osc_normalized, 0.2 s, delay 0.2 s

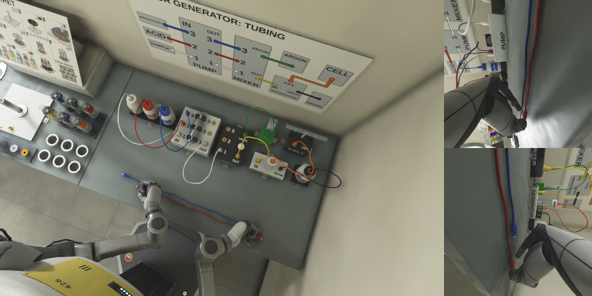R 398 -323 19, 11 -81 -57, 99 13 0, 13, tips 15 29 134, 16 71 135, 7 47 80, -11 44 71. L 327 190 20, -12 81 -57, -99 -14 0, 9, tips 16 -33 134, 16 -68 135, 7 -47 80, -11 -43 72. Base. Camera 399 -164 1231, 20 12 -97, 50 -87 0

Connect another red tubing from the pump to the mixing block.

[-0.003, -0.002, -0.006, 0.000, 0.000, 0.000, 0.74, 0.000, 0.000, 0.000, 0.000, 0.000, 0.000, 0.000, 0.000, 0.000, 0.000, 0.000, 0.000, -0.003, -0.003, -0.012, 0.000, 0.000, 0.000, 0.83, 0.000, 0.000, 0.000, 0.000, 0.000, 0.000, 0.000, 0.000, 0.000, 0.000, 0.000, 0.000, 0.000, 0.000, 0.000]
